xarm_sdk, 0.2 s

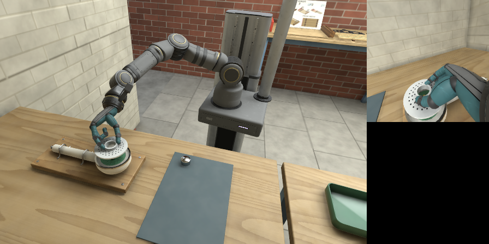R 631 -214 106, 46 67 -59, 83 -56 1, 20, tips 13 16 104, 12 59 105, 5 38 54. Base. Camera 972 146 518, -75 -30 -59, -39 92 3
arm.set_servo_cartesian([630.6, -214.1, 105.7, 179.2, -54.1, 56.6])
arm.set_gripper_position(210)
arm.move_thumb(13.3, 15.8, 104.4)
arm.move_index(12.1, 58.8, 105.5)
arm.move_middle(5.5, 37.7, 53.9)
base.move(0.0, 0.0, 0.0)

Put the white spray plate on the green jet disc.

arm.set_servo_cartesian([632.3, -213.1, 101.4, 179.2, -54.1, 56.1])
arm.set_gripper_position(46)
arm.move_thumb(13.8, 22.8, 103.4)
arm.move_index(13.0, 51.9, 104.2)
arm.move_middle(5.5, 37.7, 54.1)
base.move(0.0, 0.1, 0.0)
